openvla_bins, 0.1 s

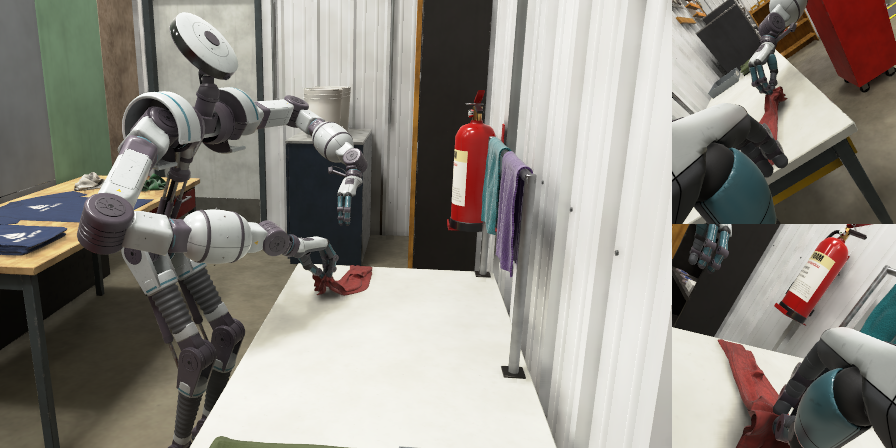R -39 151 1860, 33 81 48, 72 -55 42, 0, tips 21 52 151, 27 71 154, 6 66 152. L 34 -18 2293, -3 100 9, 12 -9 99, 76, tips 21 -10 153, 30 -106 155, 6 -106 154. Base. Camera 1502, 0 -97 -26

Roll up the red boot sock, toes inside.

128 128 128 130 128 124 0 128 128 128 128 128 128 128 128 128 128 128 128 128 128 128 164 128 128 128 128 128 128 128 128 128 128 128 128
